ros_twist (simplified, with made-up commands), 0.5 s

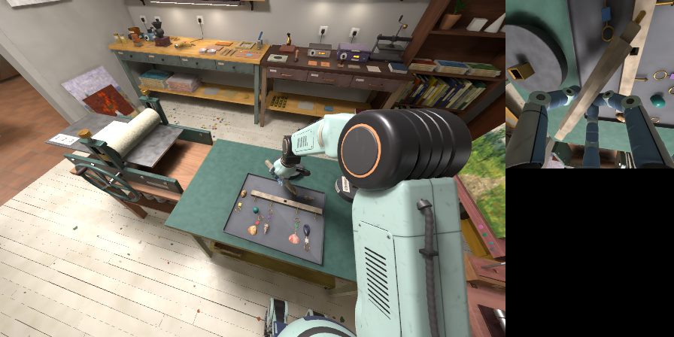R 531 221 96, 18 12 -98, -80 60 -7, 14, tips 0 -23 146, 6 9 140, -6 9 140. Base. Camera 46 229 729, 62 16 -77, 24 -97 0

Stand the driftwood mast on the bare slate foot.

twist: {linear: {x: 0.007, y: 0.007, z: 0.019}, angular: {x: 0.23, y: -0.11, z: -0.62}}
gripper: {position: 0.000}
thumb: {thumb_x: 0.000, thumb_y: 0.000, thumb_z: 0.000}
index: {index_x: 0.000, index_y: 0.000, index_z: 0.000}
middle: {middle_x: 0.000, middle_y: 0.000, middle_z: 0.000}
cmd_vel: {linear: {x: 0.000, y: 0.000}, angular: {z: 0.000}}
